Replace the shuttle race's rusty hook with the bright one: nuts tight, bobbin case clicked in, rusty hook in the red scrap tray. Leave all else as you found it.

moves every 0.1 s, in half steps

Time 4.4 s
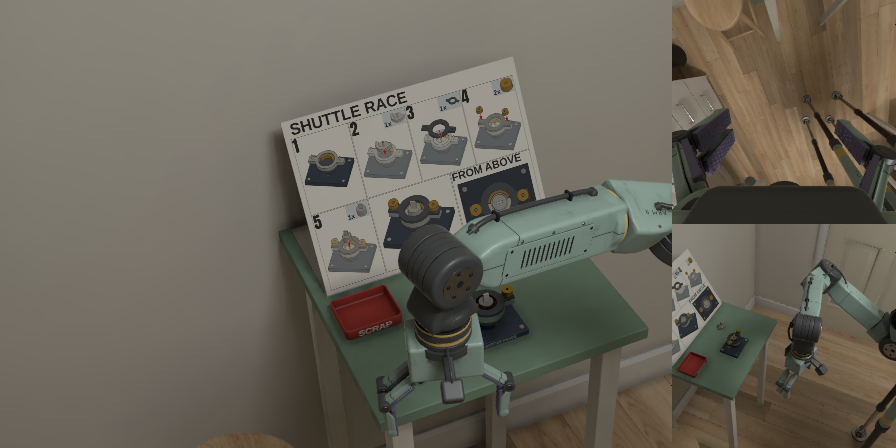C540 R507764465500600500600500505120e586726504

hold
B505500500
B518500500
B534500500
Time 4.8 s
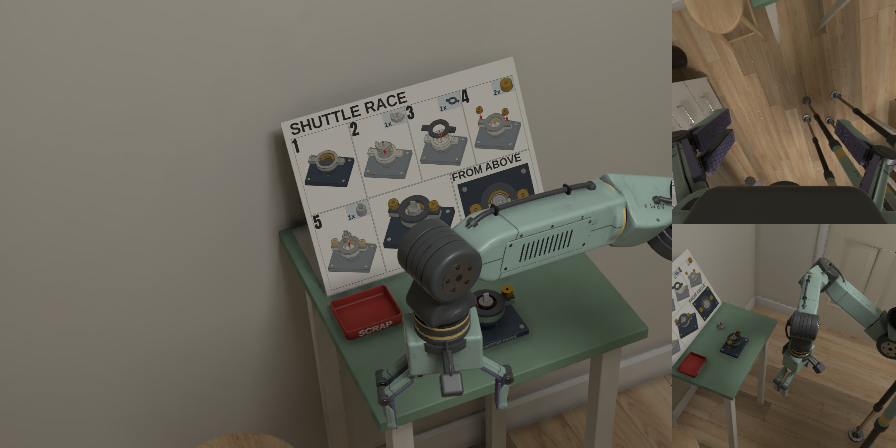C540 R507763470500600501600500505120e585726507

B546500500
B551500500
B548500500
B539500500
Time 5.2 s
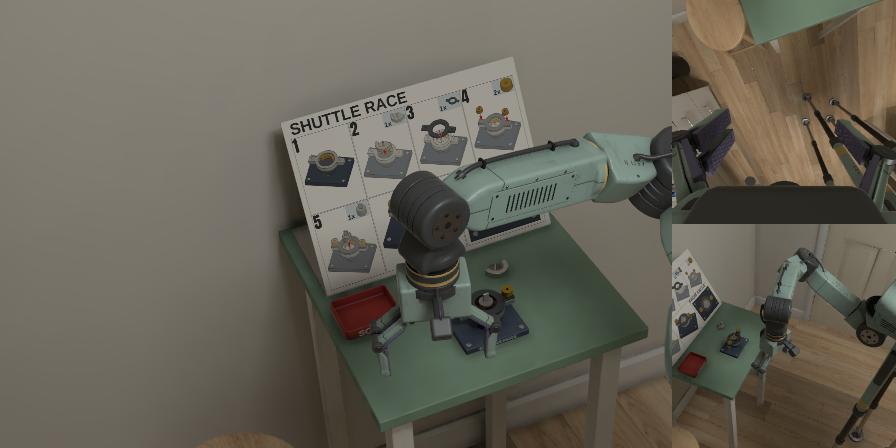C540 R506764491500600500600500505120e584726528

B524500500
hold
hold
hold
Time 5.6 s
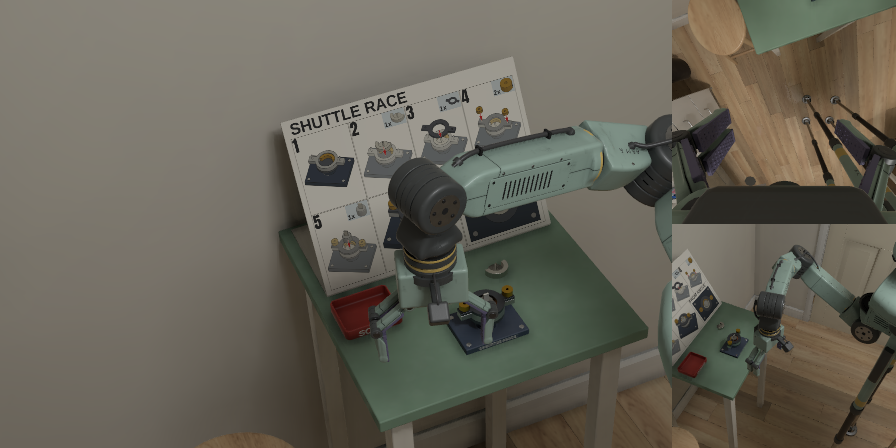C540 R506763495500600500600500505120e584726534

hold
hold
hold
R506500515500488500460
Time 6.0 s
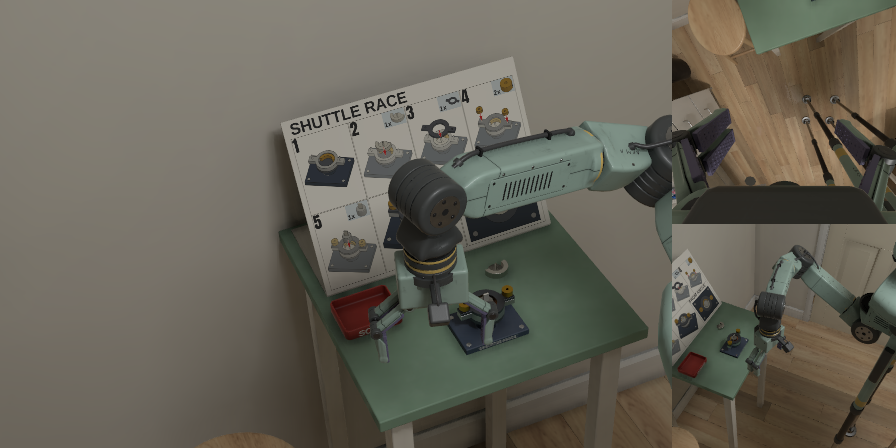C540 R506764495500600500600500506120e584726533

R513500534500474500460
R522500559500456500460
R529500578500440500460
R534502591500434500460e551526521
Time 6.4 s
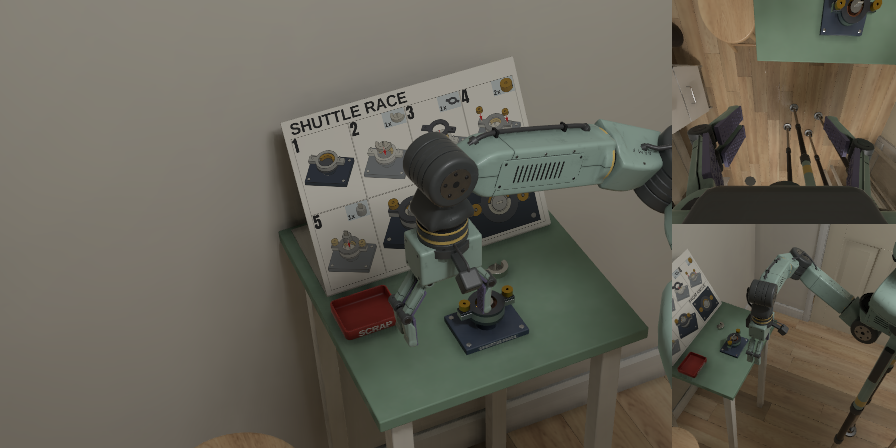C540 R511764509500600500591501542094e590733538

R535502597500432500460e560506512
R535502597502432499460e561496506
R537506596502432499460e554504506
R537512601502430499460e553506504
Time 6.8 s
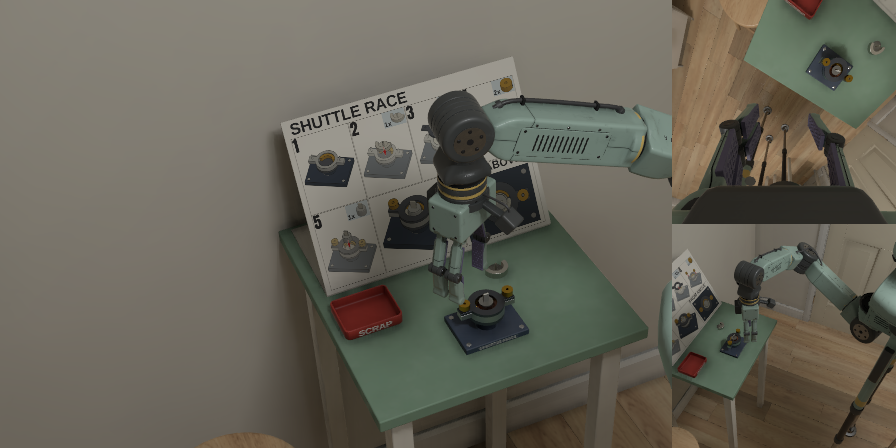C540 R519765531500600499558501582058e602735540

R534520596502430499462e544512505
R534530591503430501500e543510503
R533542590501430502500e540516505
R531556582500430500500e539516503
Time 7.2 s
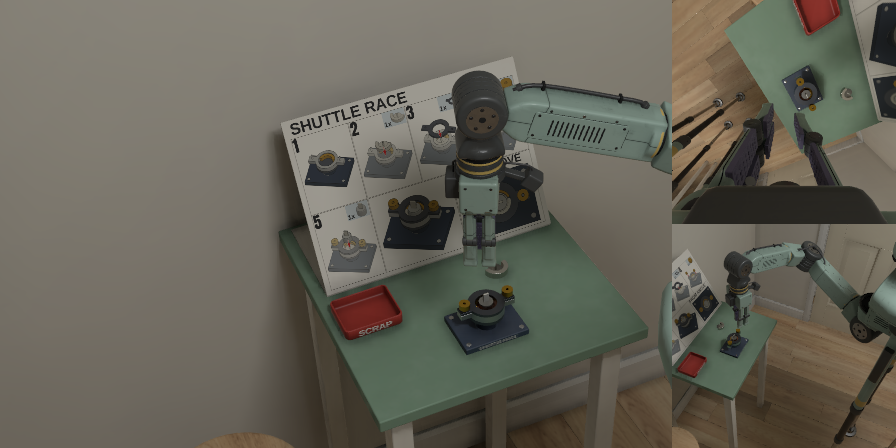C540 R527772551500600499509501600024e612738541

R525568571502432499500e529528506
R518578552503438501500e522544510
R511580531501450502500e514550513
R505564513502470499500e509538508
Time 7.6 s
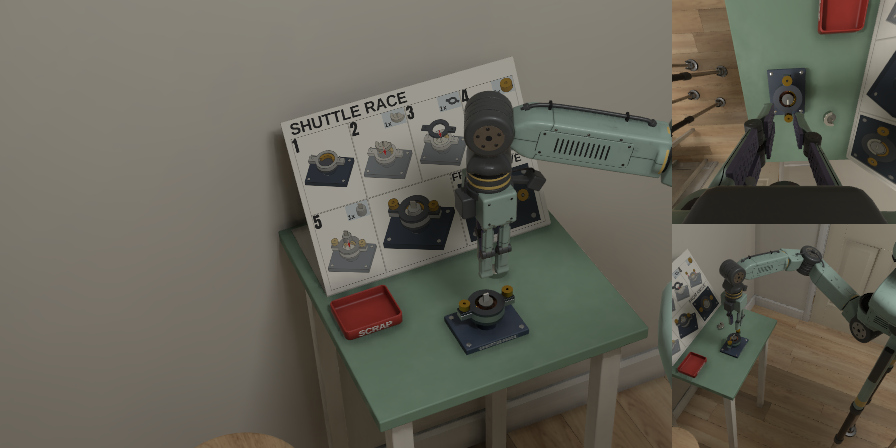C540 R530789561500600499468501595024e617746543

R502542503502488499500e505520504
R499520498
hold
R500500500
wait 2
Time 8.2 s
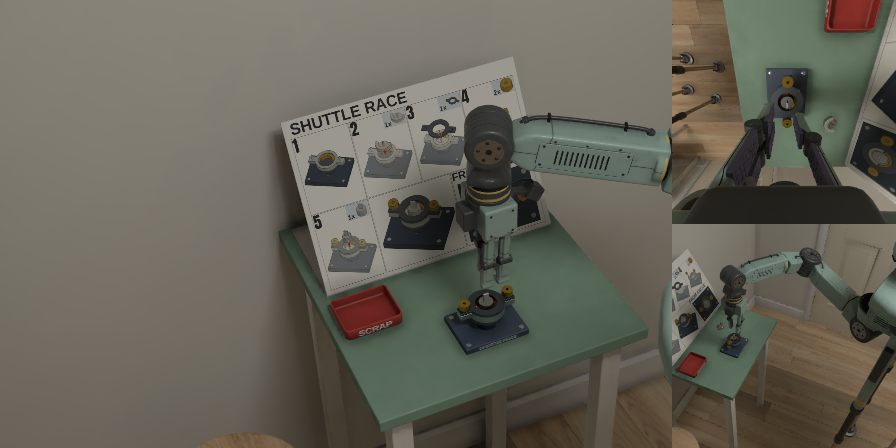C540 R530793561500600500466500594024e618749544

hold
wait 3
R489516502500500500490
R481534504
R483552503
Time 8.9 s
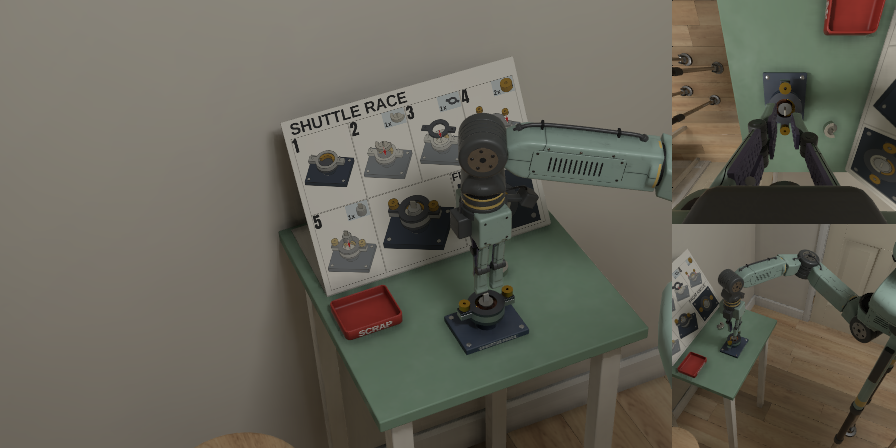C540 R528798561500600500466500594015e616751544

R494560501
R500548500
R500530500e507510500
R499514498
